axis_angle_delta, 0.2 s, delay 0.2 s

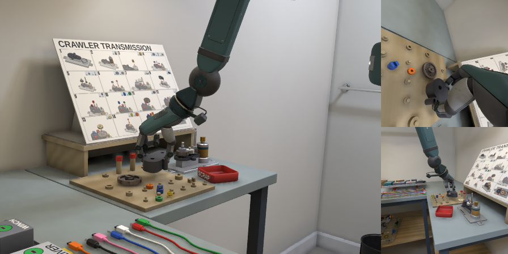R 639 51 64, 12 -25 -96, 91 42 0, 27, tips 15 17 124, 15 75 126, 6 44 64. Base. Camera 125 1036 336, 39 -91 -17, -92 -40 5

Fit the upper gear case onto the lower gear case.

position: 0.0 -0.1 0.6; gripper: 1.3; thumb: 0.1 1.6 -0.3; index: 0.1 -1.6 -0.3; middle: 0.0 0.0 -0.1
base: 0.0 0.0 0.0
